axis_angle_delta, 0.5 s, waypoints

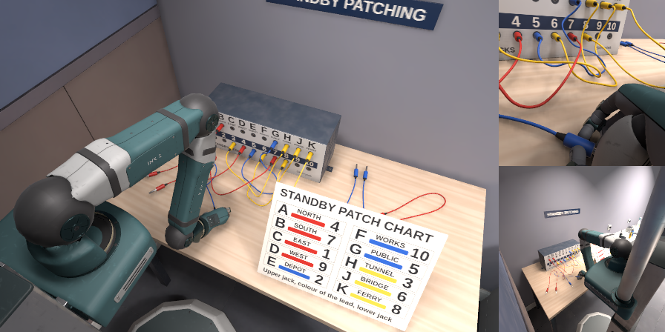R 419 -35 -1, 44 36 -82, 68 -73 5, 3, tips 18 34 106, 18 59 108, 6 45 63. Base. Camera -69 -433 963, 58 30 -76, 42 -91 -5

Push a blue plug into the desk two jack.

position: -0.2 -0.1 -0.2; rotation: -0.58 0.48 0.66 22.0; gripper: 0.0; thumb: 0.0 0.5 -0.2; index: 0.1 -0.7 -0.4; middle: 0.0 0.0 0.0
base: 0.0 0.0 0.0
